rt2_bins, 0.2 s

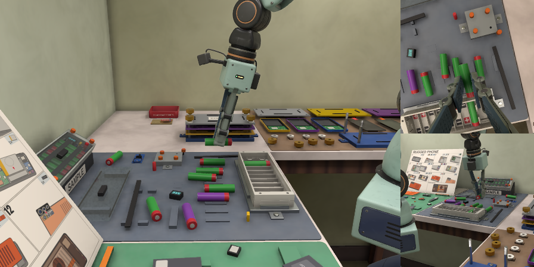R 423 127 915, 19 13 -97, 67 -74 3, 18. Base. Camera -9 705 1146, 62 -72 -30, -76 -65 0

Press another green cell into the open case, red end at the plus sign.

0 95 114 125 131 130 127 233 128 128 128
